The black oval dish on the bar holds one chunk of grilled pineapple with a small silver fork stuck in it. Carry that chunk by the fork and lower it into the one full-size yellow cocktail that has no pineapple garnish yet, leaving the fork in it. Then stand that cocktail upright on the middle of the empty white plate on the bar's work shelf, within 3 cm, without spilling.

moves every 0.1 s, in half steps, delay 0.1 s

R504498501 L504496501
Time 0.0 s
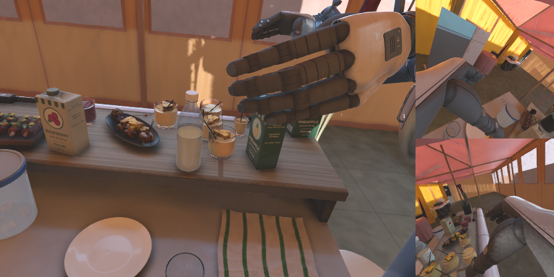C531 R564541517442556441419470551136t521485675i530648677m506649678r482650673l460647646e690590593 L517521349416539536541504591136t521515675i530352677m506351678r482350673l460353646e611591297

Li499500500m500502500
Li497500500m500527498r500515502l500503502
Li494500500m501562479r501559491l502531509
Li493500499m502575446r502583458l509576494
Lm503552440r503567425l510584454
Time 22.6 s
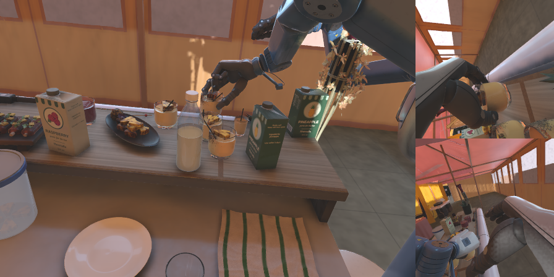C531 R564541517442556441419470551136t521485675i530648677m506649678r482650673l460647646e690590593 L510590487436568464549500413075t523482677i534385678m509386678r486442581l469441573e555491384

L502476500
L502488500500500500500r500498499
hold
hold
hold
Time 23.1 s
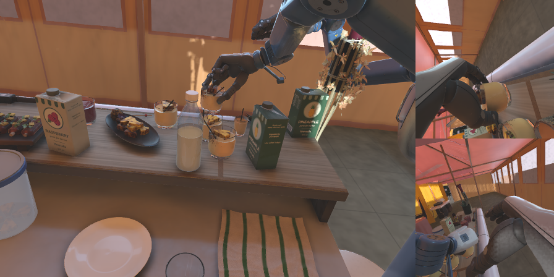C531 R564541517442556441419470551136t521485675i530648677m506649678r482650673l460647646e690590593 L510587486436568465549500413075t523482677i535386678m509386678r486439580l469441572e555489383

L504488501
L504482499
L503468497
L500460492
L492446484
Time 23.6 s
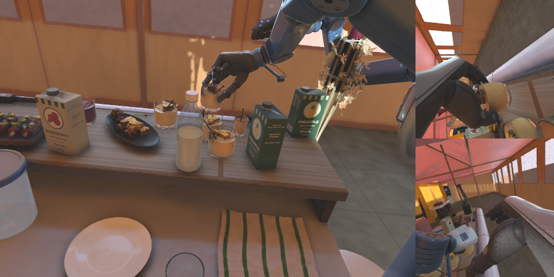C531 R564541517442556441419470551136t521485675i530648677m506649678r482650673l460647646e690590593 L510583486436568465548500413075t523482677i535386678m509386678r486439580l469441572e557487381

L483444471500498500500
L471442458
L465448449500496500500
L461452442
L460456440500496500500e508508442
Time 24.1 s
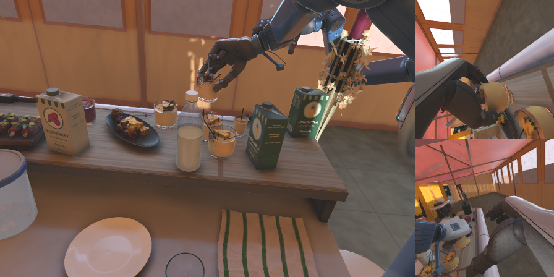C531 R564541517442556441419470551136t521485675i530648677m506649678r482650673l460647646e690590593 L503571477437568464550500413075t523482677i535386678m509386678r486439580l469441572e561483368

L458458440
L459458442
L459458442500496502500
L461458442
L461458442499496502500
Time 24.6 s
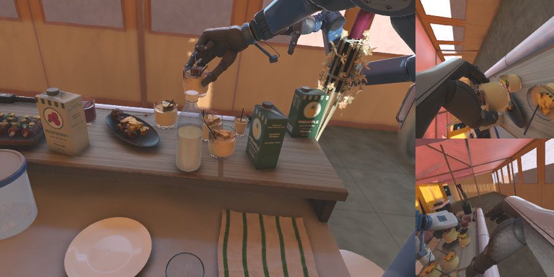C531 R564541517442556441419470551136t521485675i530648677m506649678r482650673l460647646e690590593 L491561461438569463552501415075t523482677i535386678m509386678r486439580l469441572e564485352

L460460440
L460462438498496500500
L461470436500496500500e508522457
L461474436
L463480433500496502500
